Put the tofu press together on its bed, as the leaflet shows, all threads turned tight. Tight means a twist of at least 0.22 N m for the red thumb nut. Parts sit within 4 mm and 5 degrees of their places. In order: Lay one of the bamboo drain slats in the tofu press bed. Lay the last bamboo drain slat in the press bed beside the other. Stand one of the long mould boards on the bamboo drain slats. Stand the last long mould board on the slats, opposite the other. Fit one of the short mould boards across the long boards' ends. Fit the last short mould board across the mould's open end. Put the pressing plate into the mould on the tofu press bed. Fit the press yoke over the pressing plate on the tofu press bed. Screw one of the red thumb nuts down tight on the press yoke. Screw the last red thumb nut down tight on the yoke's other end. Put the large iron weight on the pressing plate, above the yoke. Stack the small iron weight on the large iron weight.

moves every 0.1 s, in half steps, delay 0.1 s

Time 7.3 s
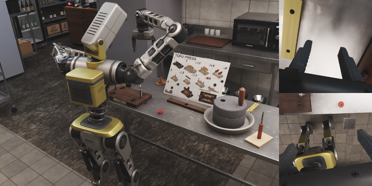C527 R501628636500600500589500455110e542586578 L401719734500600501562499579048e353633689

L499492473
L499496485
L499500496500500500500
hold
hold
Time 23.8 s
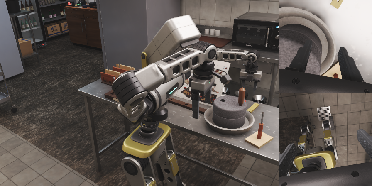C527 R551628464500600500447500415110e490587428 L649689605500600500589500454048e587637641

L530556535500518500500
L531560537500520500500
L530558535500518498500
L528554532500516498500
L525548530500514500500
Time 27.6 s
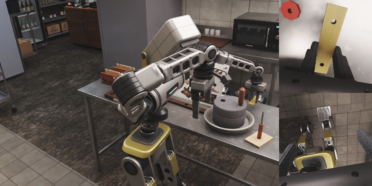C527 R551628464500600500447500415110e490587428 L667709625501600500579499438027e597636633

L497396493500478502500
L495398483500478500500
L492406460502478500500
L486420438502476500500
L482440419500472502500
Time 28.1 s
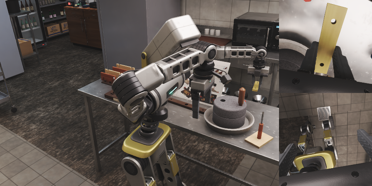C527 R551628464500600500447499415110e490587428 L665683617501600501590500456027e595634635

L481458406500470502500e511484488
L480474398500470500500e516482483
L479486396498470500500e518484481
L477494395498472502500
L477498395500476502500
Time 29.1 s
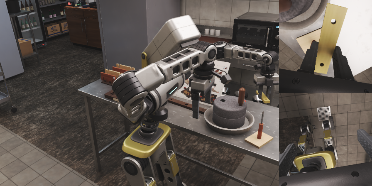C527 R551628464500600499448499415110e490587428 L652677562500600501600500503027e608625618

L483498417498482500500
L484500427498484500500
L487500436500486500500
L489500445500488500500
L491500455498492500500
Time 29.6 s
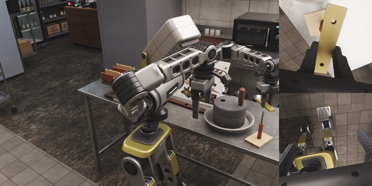C527 R551628464500600500447500415110e490586428 L648676542500600501598500517027e614622606

L493500474498496500500
hold
hold
hold
B498500500
B493500499
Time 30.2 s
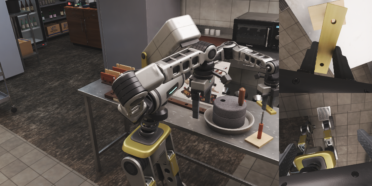C527 R551628464500600500447500415110e490586428 L647677539500600500598500519027e615621604

B485500497
B477500495
B470500494
B463500493
B456500491
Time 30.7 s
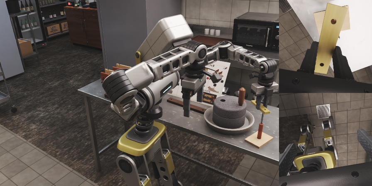C527 R540629469500600500446500416110e476587435 L638677543500600500598500518027e605621609

B450501490
B445501489
B441501488
B437501487
B434501487
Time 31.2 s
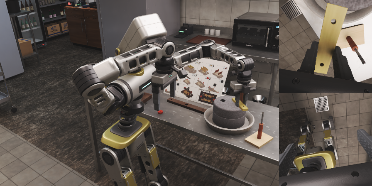C527 R513629484500600500443500418110e446587453 L613677553500600500599500513027e582621621

B431500486
B429501486
B429501486
B429501486
B430501486
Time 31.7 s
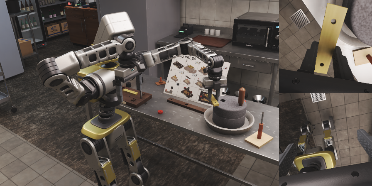C527 R478628505500600500438500421110e410587478 L582676569500600500600500508027e554621638

B432501486
B435501486
B439501487
B443500489
B448500490
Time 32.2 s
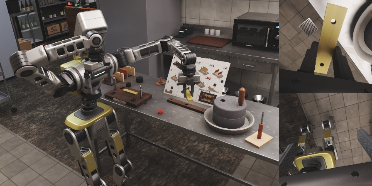C527 R446628526500600500434500424110e378587502 L553676584500600500600500503027e530621655

B453500491
B459501492
B466501493
B474500494
B481500496
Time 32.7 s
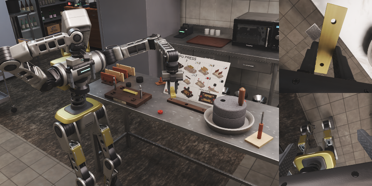C527 R427628540500600499432500427110e359587517 L536676595500600499600500500027e516621665

B488500498
B494500500
B493500508
B483500521
L499498504 B470499535
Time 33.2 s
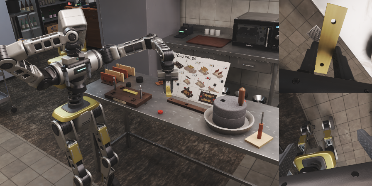C527 R424629544500600500433500426110e357587520 L532677600500600500600500501027e510621672

R496496507 L496496507500498500500 B458498548
B449497559
R500500502 L500500502 B443497566
B439496571
B438496573
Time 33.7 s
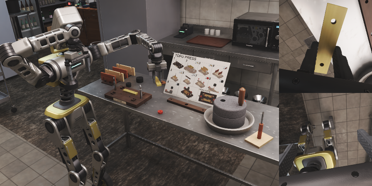C527 R419628567500600500450500414110e359586531 L513677645500600500597500523027e474621714

L498498500 B438495573
B441496570
B447497563
B455498554
B464498543
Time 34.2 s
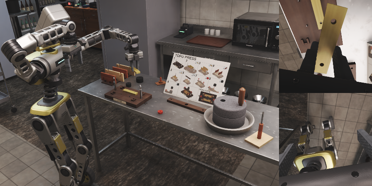C527 R406628594500600499474499404110e358586543 L477676694500600500588500547027e424621748

B475499530
L503500496 B487500516
R503502496 L505502495
hold
hold
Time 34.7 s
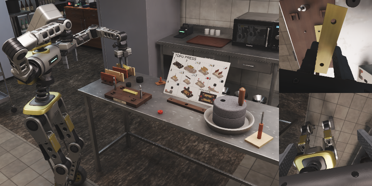C527 R401628601500600499481499402110e358587545 L465676705500600500584500554027e412621754

hold
hold
hold
L500500500
hold
hold
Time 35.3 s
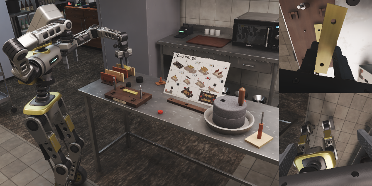C527 R401629601500600500481500402110e358587545 L465677705500600500584500553027e412621754

hold
L500516490500496500500
L501534478500490500500
L501548467500488500500
L502556460500486500500
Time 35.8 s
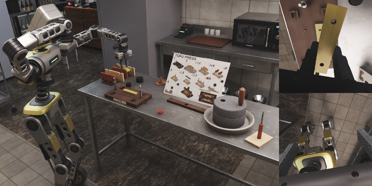C527 R401628601500600500481500402110e357587545 L465681702500600500582500557027e414623752

L501566455500482500500
L501570453500482500500
L501568453500482500500
L503562458500484500500
L502556462498486498500
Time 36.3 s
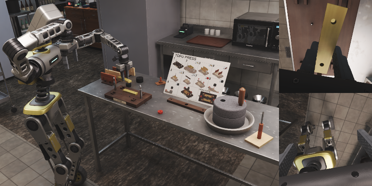C527 R401628601500600499481500402110e358587545 L465699690499600501572500570027e421630743

L501550465498488498500
L500542471500488500500e516510471
L501536476500490500500e514508474
L502528480500492500500
L499522485500494500500
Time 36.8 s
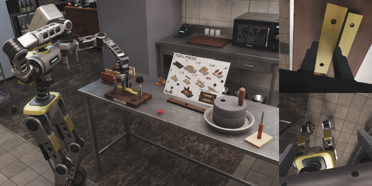C527 R401629601500600500481500402110e358587545 L465711682500600500564500577027e425634736

L500512492
hold
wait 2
L500500500
L500506500
L500510500
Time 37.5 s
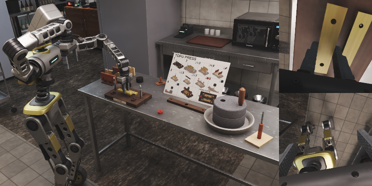C527 R401628601500600500481500402110e358587545 L465714680500600500562500578027e426635735

L500512500
L500512500
L500512500
L500510500
L500510500
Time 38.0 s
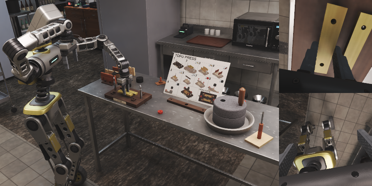C527 R401628601500600500481500402110e358587545 L465717680500600500562500578027e426636735

L500512500
L500512500
L500510500
L500506500
hold
